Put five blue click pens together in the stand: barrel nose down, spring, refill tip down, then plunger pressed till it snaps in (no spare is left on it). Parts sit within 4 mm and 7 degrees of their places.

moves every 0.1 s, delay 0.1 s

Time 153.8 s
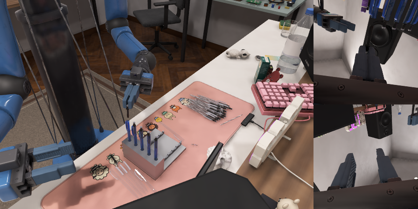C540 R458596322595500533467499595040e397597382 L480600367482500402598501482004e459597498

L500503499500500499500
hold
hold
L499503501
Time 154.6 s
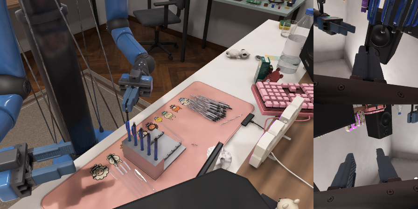C540 R458596322595500533467499595040e397597382 L480602367482500402598500482004e459597498

L500508500
hold
hold
hold
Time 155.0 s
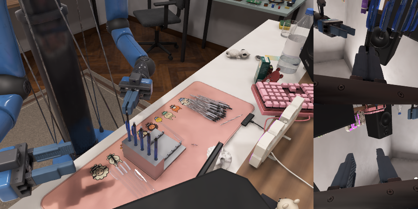C540 R458596322595500533467499595040e397597382 L480605367482500402598500482004e459597498

L499500499501500504500
L499499499501500507500
L500500499501501505500
L500503500
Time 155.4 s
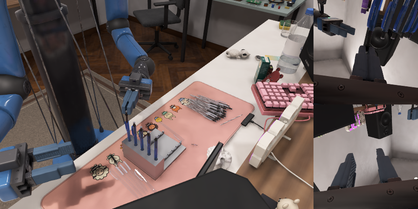C540 R458596322595500533467499595040e397597382 L480604367481500402598506482004e459597497

L500506500500500500500
L499510500
L500512500499500497500
L501513500499500495500
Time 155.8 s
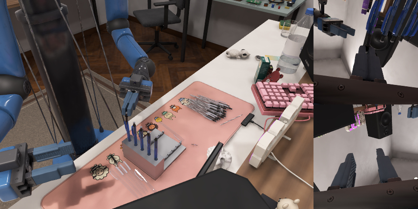C540 R458595322595500533467499595040e397597382 L479607367481500402598506481004e459597497

L501514500500500495500
L500513500501500497500
L500511500501500498500
L500510500502500499500
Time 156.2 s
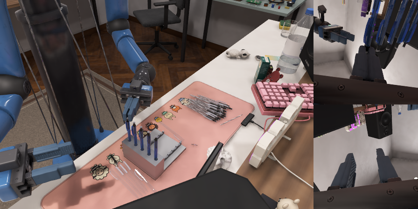C540 R458595322595500533467500595040e397597382 L480611367481500402598500481004e459597496

hold
hold
hold
L500504501501500500500
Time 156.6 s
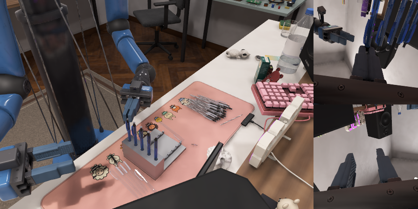C540 R458595322595500533467500595040e397597382 L480611367481500402598499481004e459597496

L499499501500500501510
L499498501
L500499500500500500500
hold
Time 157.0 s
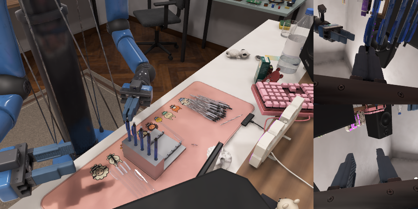C540 R458596322595500533467499595040e397597382 L480611367481500402598500481004e459597496

hold
hold
hold
L500498500
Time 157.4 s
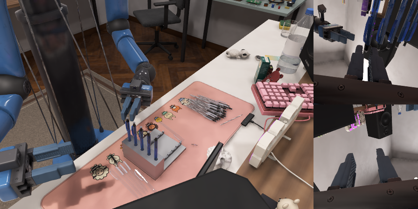C540 R458595322595500533467500595040e397597382 L480610367481500402598500481014e459597496

L500493501
L499486502
L496480503
L491476507
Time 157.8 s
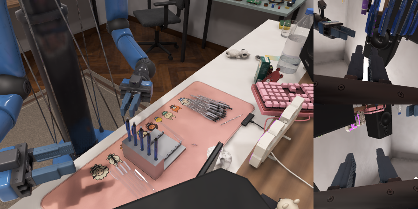C540 R458596322595500533467499595040e397597382 L480605367481500402598500481014e459597497

L487477511500500500526
L488482511
L491489508
hold
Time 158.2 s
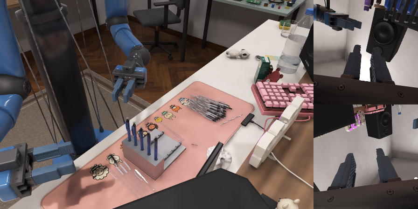C540 R458595322595500533467500595040e397597382 L475596371481500402598500481028e457595503

hold
L500501500
hold
hold
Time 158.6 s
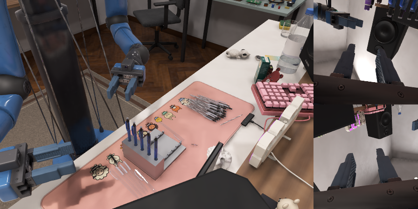C540 R458596322595500533467499595040e397597382 L474595372481500402598500481040e457595504

hold
hold
hold
hold
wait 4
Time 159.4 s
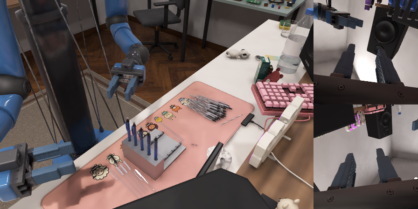C540 R458596322595500533467499595040e397597382 L474595372481500402598500481040e457595504

hold
hold
hold
hold
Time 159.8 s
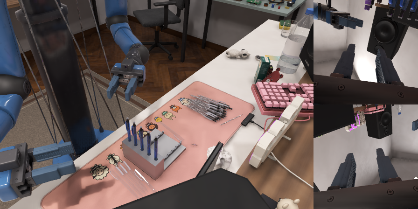C540 R458596322595500533467499595040e397597382 L474595372481500402598500481040e457595504

hold
